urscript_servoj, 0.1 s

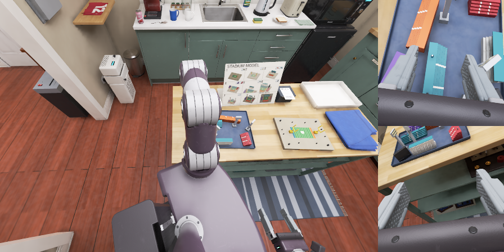R joints 32 53 20 139 -89 -63 159, 253 -87 193, 29 87 -39, 90 -38 -19, 94. L joints 74 28 59 72 -116 -52 -153, 289 469 138, 66 -30 -69, -41 -91 0, 62. Torso joints 830. Base. Head 67 60. Camera -66 61 851, 21 46 -86, 92 -38 2
servoj([0.5583, 0.9167, 0.3575, 2.4181, -1.5530, -1.0967, 2.7664]) # right
rq_move(0) # right
servoj([1.2840, 0.4848, 1.0347, 1.2595, -2.0285, -0.9058, -2.6652]) # left
rq_move(87) # left
set_torso([0.830])
set_base([0.000, 0.000, 0.0000])
set_head([1.1768, 1.0454])

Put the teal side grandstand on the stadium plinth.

servoj([0.5605, 0.9170, 0.3575, 2.4180, -1.5548, -1.0954, 2.7662]) # right
servoj([1.2722, 0.5924, 1.0566, 1.1781, -1.9719, -0.8543, -2.7142]) # left
set_base([0.000, 0.000, -0.0002])
set_head([1.1747, 1.0457])
